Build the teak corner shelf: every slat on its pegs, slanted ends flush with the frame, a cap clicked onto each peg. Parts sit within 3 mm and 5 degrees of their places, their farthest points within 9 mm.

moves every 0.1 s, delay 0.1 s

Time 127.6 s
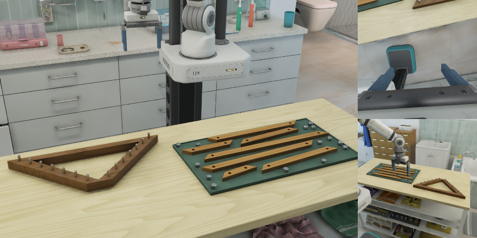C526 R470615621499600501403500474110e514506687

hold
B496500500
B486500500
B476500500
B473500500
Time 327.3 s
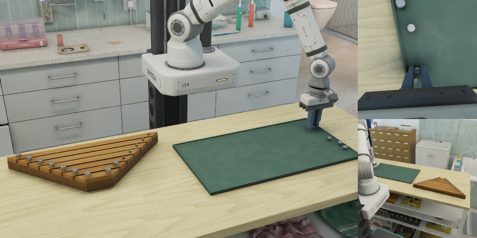C526 R623680596500600500406500465014e577545626

R481476493
R467478487
R455481481
R449484479
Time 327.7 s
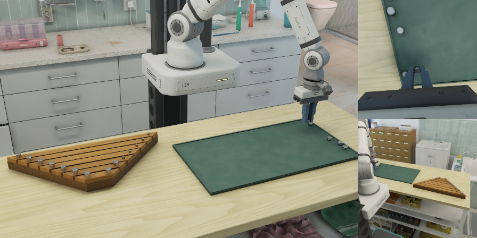C526 R614671592500600500406500465014e570538626

R446488478
R446491478
R446492478
R446493478
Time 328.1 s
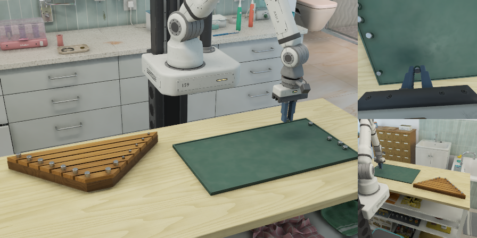C526 R593666584500600500406500465014e558531622

R445494478
R445494477
R445495478
R446495478
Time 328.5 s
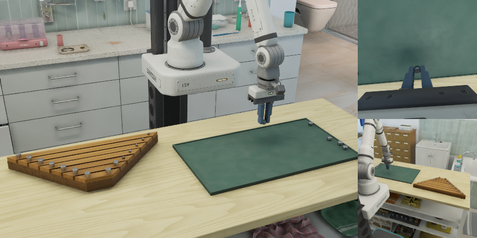C526 R571664575500600501406501465014e545527617

R446496478
R446496477
R445497478
R445497478
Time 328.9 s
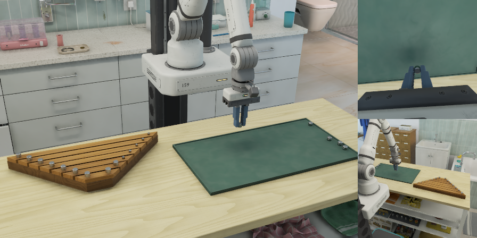C526 R549662566500600501406501465014e532525613

R446498478
R446498477
R446498477
R445498477
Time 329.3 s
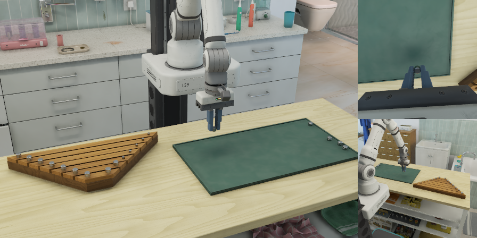C526 R527662557500600501406501465014e520525609

R445498478
R445499478
R446499478
R446499477
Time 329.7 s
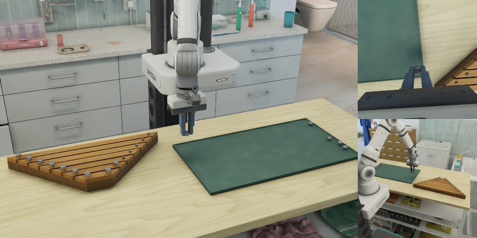C526 R505661548500600501406501465014e508527605

R446500477
R445500477
R445500478
R446500478
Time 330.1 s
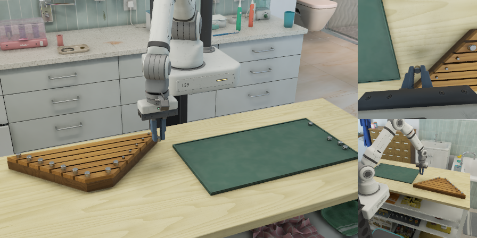C526 R484661539500600501406501465014e497532601

R450501480
R456502482
R466503486
R477503490
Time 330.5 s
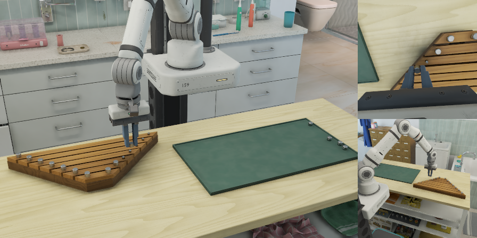C526 R464662532500600501406500465014e486539597

R488502495
R496500498500500501500
hold
hold
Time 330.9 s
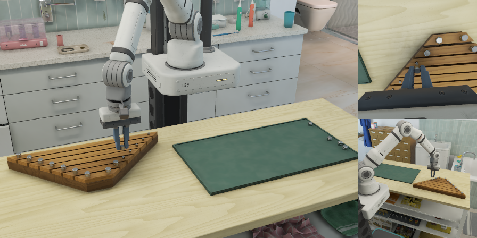C526 R460662530499600501406500465014e483542596

hold
R501507500
R501514500
R501516500
R500512500
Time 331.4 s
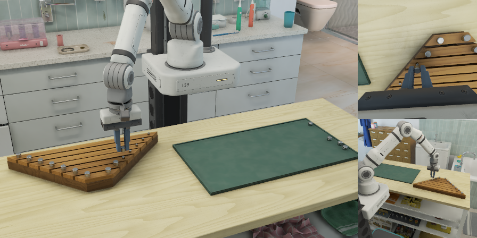C526 R460665530499600501406500465014e483543595

R500508501
R500505501
R500502500
R500501499
